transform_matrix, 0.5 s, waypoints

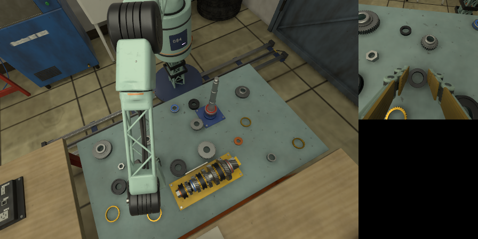R 751 -480 771, -53 5 -85, 9 100 0, 52. Camera 1006 -376 1618, -42 14 -90, 45 89 -7
matrix: -0.845 0.088 -0.528 0.751 0.073 0.996 0.048 -0.480 0.530 0.002 -0.848 0.771; gripper: 0.052

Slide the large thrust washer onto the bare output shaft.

matrix: -0.847 0.087 -0.525 0.746 0.072 0.996 0.049 -0.456 0.527 0.003 -0.850 0.844; gripper: 0.042
